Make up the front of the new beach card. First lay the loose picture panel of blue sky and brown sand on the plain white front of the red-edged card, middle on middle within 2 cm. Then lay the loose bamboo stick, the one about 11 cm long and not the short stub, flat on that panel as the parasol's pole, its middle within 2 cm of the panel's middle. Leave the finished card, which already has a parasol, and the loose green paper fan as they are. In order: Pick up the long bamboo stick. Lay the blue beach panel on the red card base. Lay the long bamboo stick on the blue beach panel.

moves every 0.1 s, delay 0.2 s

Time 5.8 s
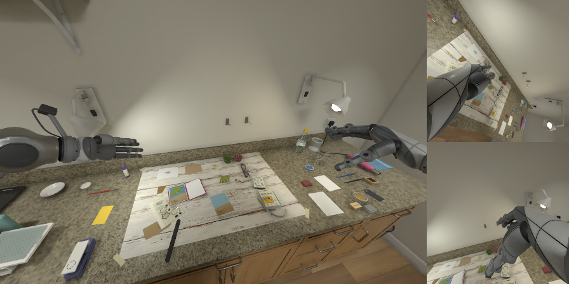C532 R585555331431557545528464589104t509490633i525612635m507613635r489613631e631614252 L442557343594498533522427435038t530395601i529345605m505338614r481346609e355587253

L513502498449498436500e503517488
L500516510442495436500r500497496e504518488
R499499499 L490534520438491439500e504519487
L484554524436488443500e504518486
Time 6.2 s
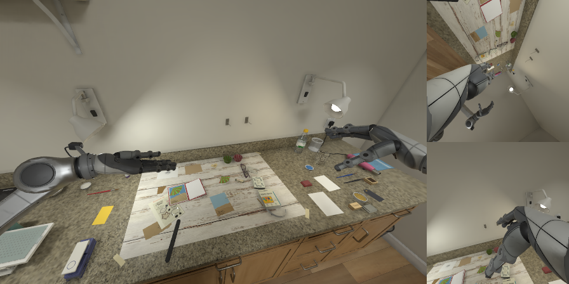C532 R585555331431557545528464589104t509490633i525612635m507613635r489613631e631614252 L453554339567447552444418487038t530395601i529345605m505338614r481346609e355593249

L483572521436485448500
L484586513438483455500
L488590502442482461500
L491587491449482469500
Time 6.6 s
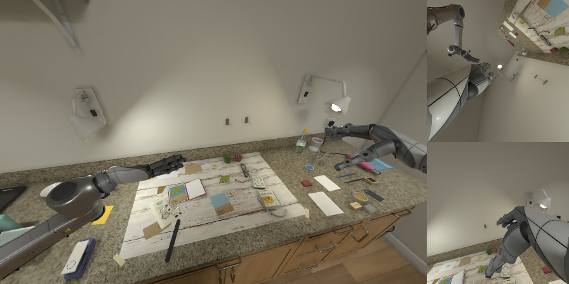C532 R585555331431557545528464589104t509490633i525612635m507613635r489613631e631614253 L446576350518485597402495518038t530395601i529345605m505338614r482347609e356599243

L494579484456484476500
L496564481465487483500
L498544483475490489500
L498524489486494494500
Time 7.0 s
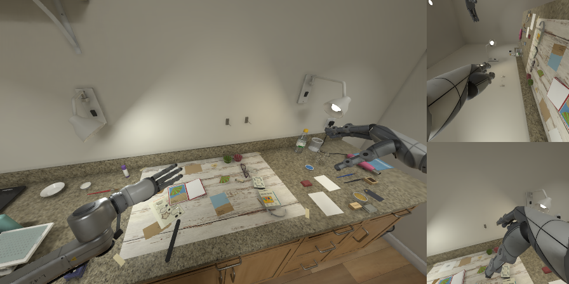C532 R585555331431557545528464589104t509490633i525612635m507613635r489613631e631614253 L442615348503553585412542477038t530395601i529345605m505338614r482347609e357603239

L499509494
hold
hold
hold
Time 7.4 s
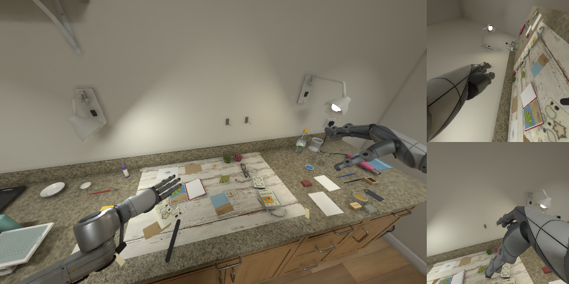C532 R585555331431557545528464589104t509490633i525612635m507613635r489613631e631614253 L441629343503571570420544459038t530395601i529345605m505338614r482347609e358605237

hold
hold
L499498498
hold
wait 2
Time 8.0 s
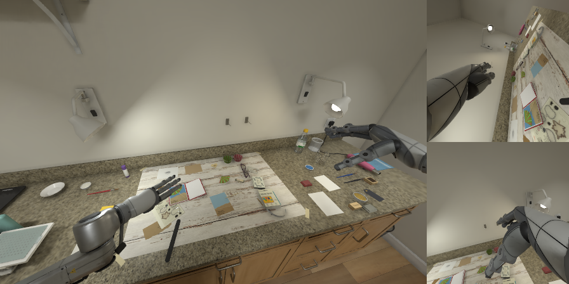C532 R585555331431557545528464589104t509490633i525612635m507613635r489613631e631614253 L441628343503571570420543459038t530395601i529345605m505338614r482347609e357604237

Ri499500500m500498500
Ri497500500m499479498r500489501
Ri494500500m498453484r499455493
Ri493500500m500443458r499437468
Rm501461455r500449443
Rm502485469r500478451
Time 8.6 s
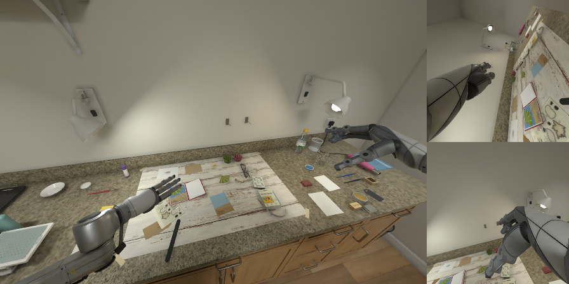C532 R585555331431557545528464589087t509490633i520612635m505574625r488579628e631614253 L441628343503571570420543459038t530395601i529345605m505338614r482347609e357604237

Rr501496479
Rm500499493r501500494
Rt500502501i499500500r501501497
R496505502500499498500t501506501i500496501
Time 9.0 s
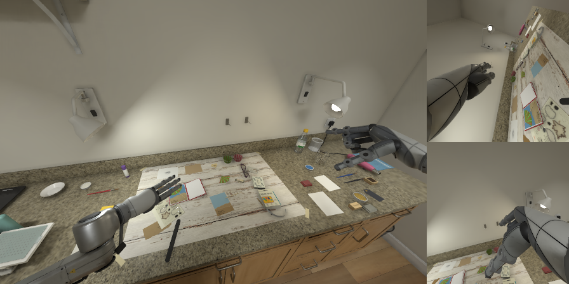C532 R585555331431557545528464589073t509490633i517611635m507547585r488543575e631614253 L441628343503571570420543459038t530395601i529345605m505338614r482347609e357604237

R490515507499499496500t502509501i500493501
R483526513499498493500t502510500i500491500
R478535518499498490500i500491499
R475539521499497489500i500490497
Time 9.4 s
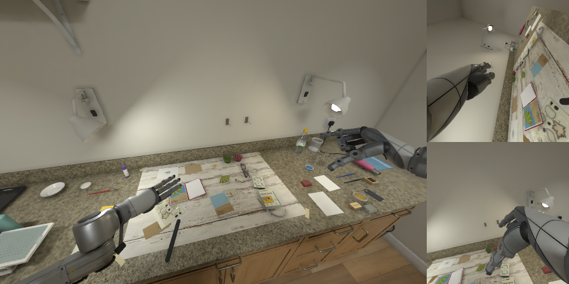C532 R582559333433560543526464590063t510497634i517604636m506547581r489544571e630614253 L441628343503571570420543459038t530395601i529345605m505338614r482347609e357604237

R475540521498497489500t501502499i500490495
R475540520498497489500t501506499i500490492e490509508
R475540520498497489500t502509496i500491491e489509510
R475540520498497489500t502510492i500491493e490508511
